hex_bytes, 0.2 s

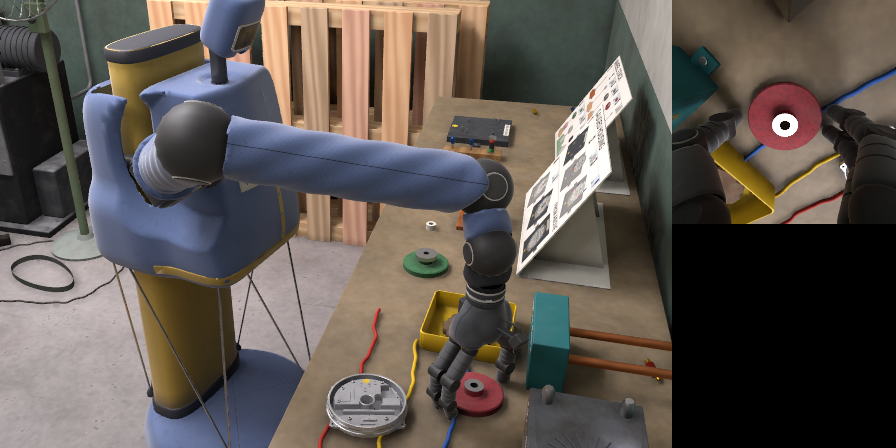R 226 799 918, 0 100 0, -84 0 -55, 109, tips 0 -67 176, 15 65 178, -15 65 178. Base. Camera 820, 0 47 88, 100 1 0

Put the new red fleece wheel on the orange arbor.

8008008008008008006E58008C88028007618018007627FF800800800
